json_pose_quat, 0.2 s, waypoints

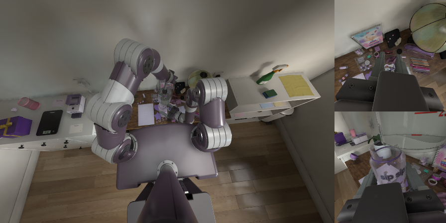R 356 -12 930, 61 78 -17, 79 -61 3, 66. L 500 -100 1087, 48 -32 -82, -55 -83 0, 26. Camera 0 -7 1734, 37 -4 -93, -11 -99 0
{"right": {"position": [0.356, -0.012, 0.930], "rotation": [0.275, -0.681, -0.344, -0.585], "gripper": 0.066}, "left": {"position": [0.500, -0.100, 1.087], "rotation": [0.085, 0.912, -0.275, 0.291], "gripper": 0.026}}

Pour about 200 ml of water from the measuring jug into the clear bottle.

{"right": {"position": [0.359, -0.013, 0.935], "rotation": [0.273, -0.678, -0.341, -0.591], "gripper": 0.056}, "left": {"position": [0.492, -0.093, 1.088], "rotation": [0.094, 0.898, -0.268, 0.337], "gripper": 0.000}}
